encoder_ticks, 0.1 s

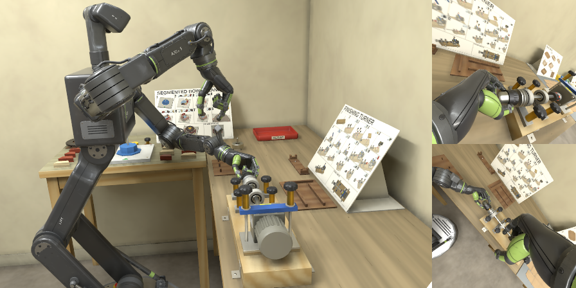R joints 127 68 -99 111 104 -94 27, 386 -301 1168, -33 -10 -94, 90 27 -34, 26, tips 15 18 124, 15 75 126, 7 44 74, -10 40 66, -22 39 60. L joints 34 9 -57 85 24 -26 84, 511 -165 910, 0 -92 -40, -100 0 -1, 20, tips 17 -21 124, 14 -69 125, 6 -45 63, -10 -43 56, -22 -42 51. Torso joints 451. Base. Camera 341 -1370 1407, 5 95 -29, 100 -7 -5
3490,2822,925,3312,3232,984,2358,26,15,18,124,15,75,126,7,44,74,-10,40,66,-22,39,60,2436,2153,1402,3019,2321,1754,3006,20,17,-21,124,14,-69,125,6,-45,63,-10,-43,56,-22,-42,51,451,0,0,2048

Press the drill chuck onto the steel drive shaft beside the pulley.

3490,2822,925,3312,3232,984,2357,26,15,19,124,15,75,126,7,44,73,-10,40,65,-21,39,60,2435,2144,1404,3014,2315,1752,3006,5,23,-64,106,23,-29,105,6,-45,63,-10,-42,56,-21,-42,51,451,0,0,2048
